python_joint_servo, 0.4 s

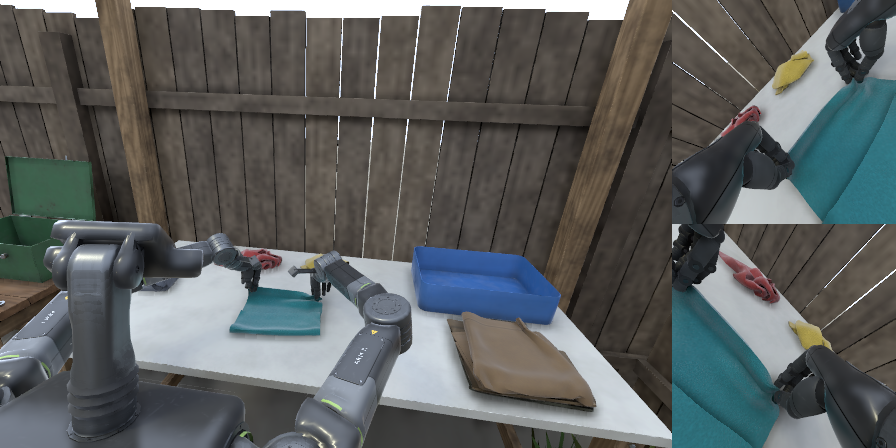R joints 109 25 -100 61 82 -44 23, 756 -122 37, 12 5 -99, 93 34 13, 0, tips 14 39 124, 22 54 127, 4 49 124, -13 47 122, -28 49 109. L joints 106 23 -88 69 70 -61 35, 717 88 60, 4 -1 -100, -96 26 -4, 0, tips 13 -43 124, 21 -47 124, 4 -52 126, -13 -47 122, -28 -49 109. Torso joints 145. Base. Camera -146 -290 641, 93 11 -35, 13 -99 4
right.servo_j([1.899, 0.429, -1.743, 1.068, 1.434, -0.760, 0.400])
right.gripper.move(0.000)
right.move_thumb(0.014, 0.039, 0.124)
right.move_index(0.022, 0.054, 0.127)
right.move_middle(0.004, 0.049, 0.124)
right.move_ring(-0.013, 0.047, 0.122)
right.move_little(-0.028, 0.049, 0.109)
left.servo_j([1.855, 0.405, -1.529, 1.199, 1.219, -1.059, 0.613])
left.gripper.move(0.000)
left.move_thumb(0.013, -0.043, 0.124)
left.move_index(0.021, -0.047, 0.124)
left.move_middle(0.004, -0.052, 0.126)
left.move_ring(-0.013, -0.047, 0.122)
left.move_little(-0.028, -0.049, 0.109)
torso.move(0.145)
base.move(0.000, 0.000, 0.000)

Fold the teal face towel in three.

right.servo_j([1.951, 0.531, -1.731, 1.254, 1.394, -0.783, 0.466])
right.move_thumb(0.020, 0.074, 0.105)
right.move_index(0.019, 0.030, 0.115)
right.move_middle(0.005, 0.040, 0.120)
left.servo_j([1.881, 0.520, -1.538, 1.477, 1.114, -1.081, 0.805])
left.move_thumb(0.018, -0.070, 0.111)
left.move_index(0.019, -0.032, 0.117)
left.move_middle(0.005, -0.042, 0.121)
left.move_little(-0.028, -0.050, 0.109)
